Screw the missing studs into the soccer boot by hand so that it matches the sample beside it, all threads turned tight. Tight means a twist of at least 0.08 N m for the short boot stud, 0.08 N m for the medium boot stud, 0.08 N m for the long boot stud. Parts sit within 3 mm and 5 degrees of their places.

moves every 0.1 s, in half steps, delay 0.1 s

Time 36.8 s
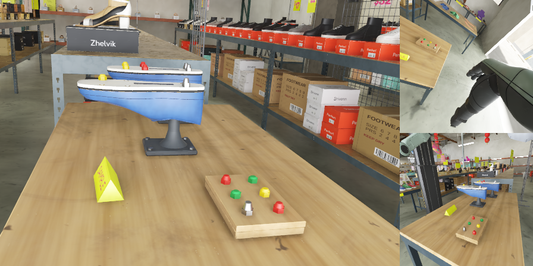C517 R421487301500600500600500496115t519487648i527625649m505626650r484626645e362457373

hold
Rm500498500
Ri497500500m500477498r500488501
Ri495500500m501448482r500451492
Ri493500499m502436455r502430465
Rm502455450r503442438
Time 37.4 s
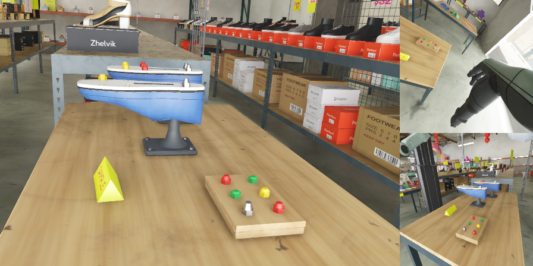C517 R421487301500600500600500496098t519487648i523624649m506584639r483590643e362457373

Rm502481465r503474446
Rm501496487r501495471
Rm500499493
Ri500501500m500500494
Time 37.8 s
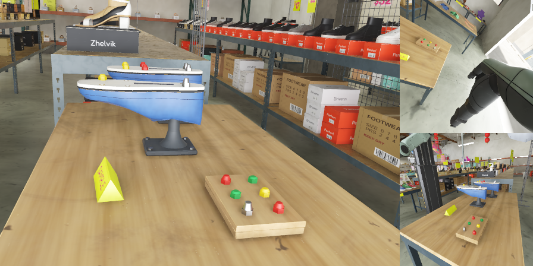C517 R421487301500600500600500496081t520487647i520621650m508553595r486548581e362457373

R509502507t500503501i500497500r500500499
R522506518500498500500t500507501i500493500
R538512532500496500500t500510501i500491500
R553516545500496500500t500511500i500491500
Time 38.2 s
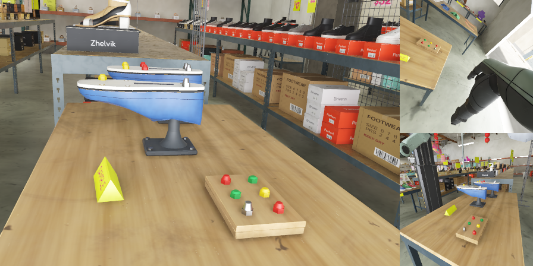C517 R424488303500600500600500497072t520492649i520615650m508553589r487548580e363458374

R564520554t500510500i500490500
R573524559500496500500t500510500i500490498
R575524560t500510500i500489492
R575524562500496500500t500510495i501490486
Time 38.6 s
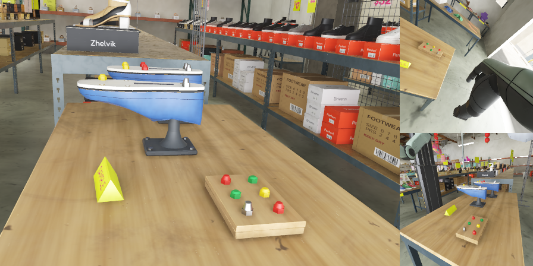C517 R439493315500600500600500500052t520505649i520601649m508553589r487548580e369463381

R575524562t501511488i502491484
R575524560500498498500t501510484i502492489
R575524562500496498500t501507486i501491495
R575522562500496500500t501507491i500495499
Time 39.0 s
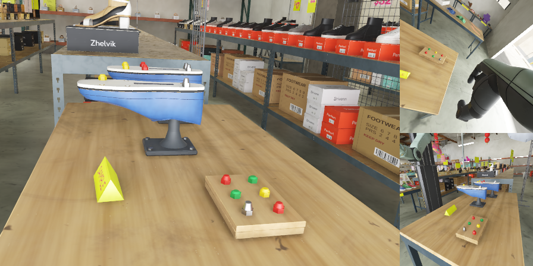C517 R456499329500600500600500502031t521520635i522588631m508553589r487548580e377466389

R575522560500496500500t501508496i500497500
R575524560t500505500
R573524561500498498500t500501501i501494498m500500499r500500499
R573524563500496498500t500496499i500498499m500500501r500501500
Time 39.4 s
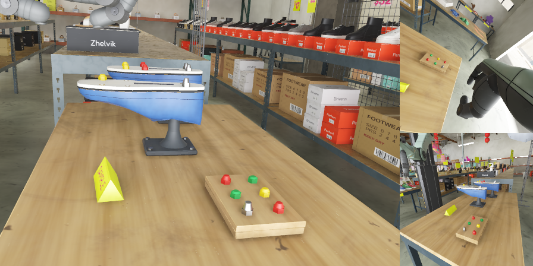C517 R472504343499600500600501504022t522527630i522584631m508553589r487548580e384467396

R575522562t500499499i500499500m500500501r500500501
R575522562500496498500t501504499r500500501
R571522559
R566520553500498498500t500505500
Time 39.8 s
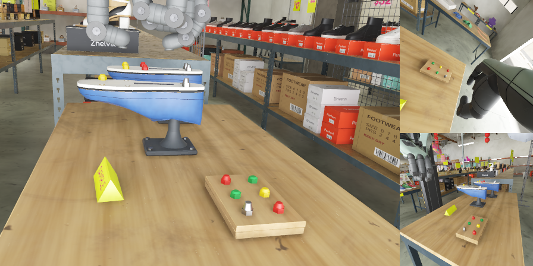C517 R489509357500600500600500508020t522528629i523582630m508553590r487548580e392465402

R553516543500496498500t500505498i501494498m500500498r500500498
R540512532t500501500i500499500m500500499r500500499
R522508518500498500500t500501499i500498499
R509502507t500499501i500503501m500500501r500500501
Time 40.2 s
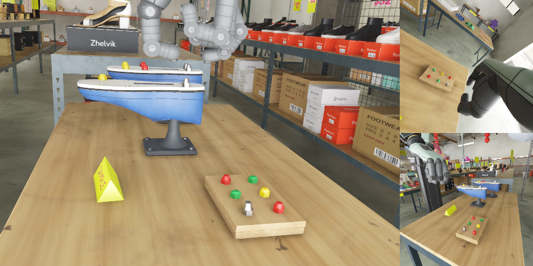C517 R500513365500600500600500510014t522532628i523579630m508553589r487548579e399461406

hold
hold
hold
hold
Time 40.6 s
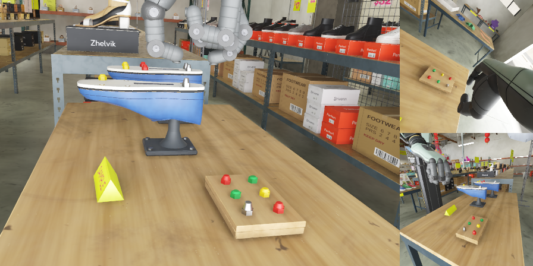C517 R500513366500600500599500510016t522532629i523581630m508553589r487548580e400461406

R500500502 B500500499
R500498504 B501500498
R498498504 B501500496
R498500504 B502500495
R499500506500498500500 B502500495
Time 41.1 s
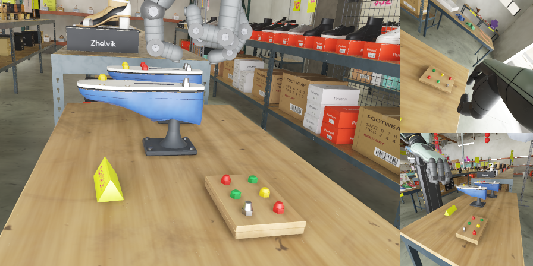C517 R500513365500600500600500509016t522532629i523581630m508553589r487548580e400461406

R501500510 B502500494
R502500514500498500500 B502500492
R500500516 B503500491
R501500520500496500500 B504500491
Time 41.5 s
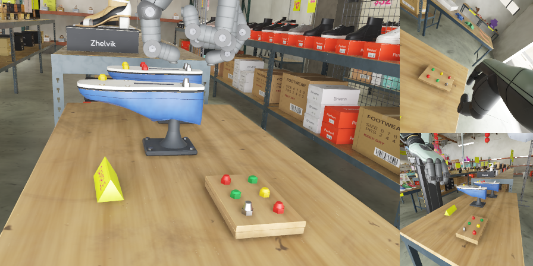C517 R499513364500600500600500509016t522532629i523581630m508553589r487548580e400462405

R503500524 B504500490
R506500525500496500500 B504500489
R504500526500496500500 B504500488
R503500528500496500500 B504500487
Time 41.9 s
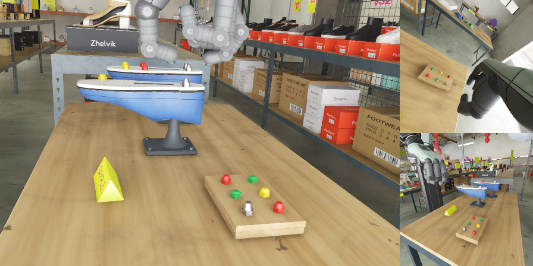C517 R499513363500600500600500508016t522532629i523581630m508553589r487548580e400464405

R503500530500496500500 B505500486
R504500534500494500500 B506500486
R507500535500494500500 B506500485
R508500537500494500500 B505500484
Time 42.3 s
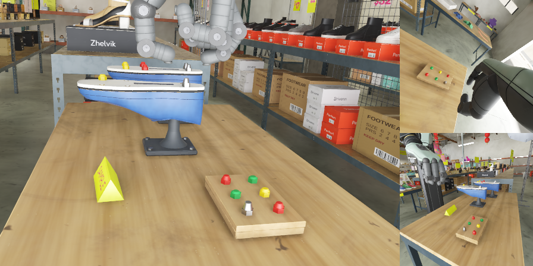C517 R498513362500600500600500508016t522532629i523581630m508553589r487548580e400467404

R505500540500494500500 B506500483
R504500542502494500500 B507500482
R506500542502494500500 B507500481
R510500545500492500500 B506500481
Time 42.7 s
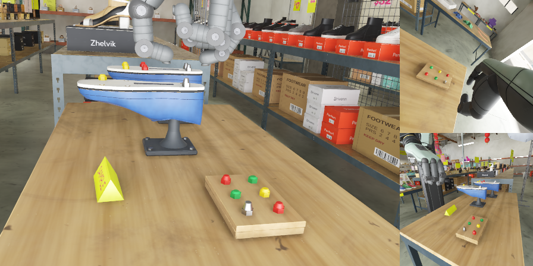C517 R498513361500600500600500507016t522532629i523581630m508553589r487548580e400469404

R510500549500492500500 B507500481
R508500550500492500500 B507500480
R507500550500492500500 B508500479
R506502551501492502500 B508500478
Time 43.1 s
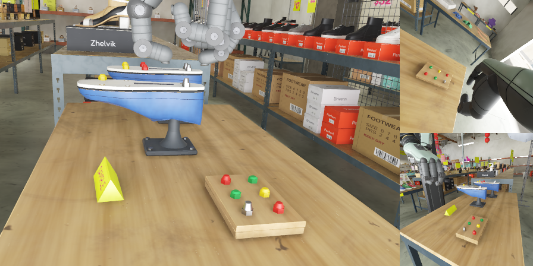C517 R497513360500600499600500507016t522532629i523581630m508553589r487548580e400472404

R510500554503492501500 B508500478
R511500553502492499500 B508500478
R510500558500492500500 B508500477
R511500558500492500500 B508500477
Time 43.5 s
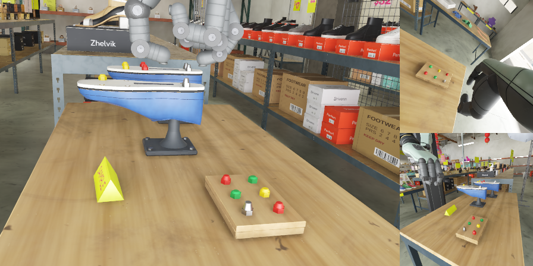C517 R497513359500600500600500506016t522532629i523581630m508553589r487548580e400475403

R512500558500490500500 B508500476
R511500559500490500500 B509500476
R512500558502492499500 B509500476
R512500561503492501500 B509500476
